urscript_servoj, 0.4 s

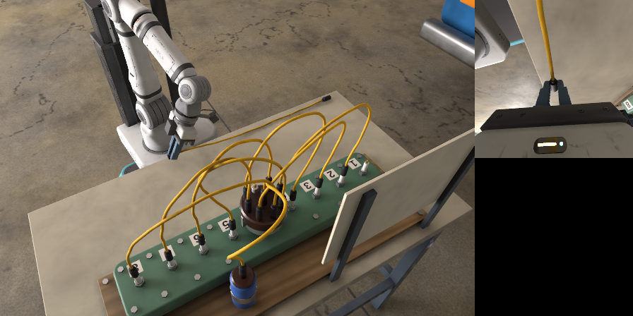R joints -5 -11 125 -28 72 -65, 367 -71 47, -3 -45 -89, 99 -16 5, 15. Torso joints 196. Base. Camera 1095 -310 867, -55 36 -76, 57 82 -3
servoj([-0.0920, -0.1875, 2.1903, -0.4871, 1.2536, -1.1271])
rq_move(221)
set_torso([0.196])
set_base([0.000, 0.000, 0.0000])

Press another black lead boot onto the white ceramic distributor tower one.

servoj([-0.0006, -0.1823, 2.0253, -0.3006, 1.2302, -1.1042])
rq_move(254)
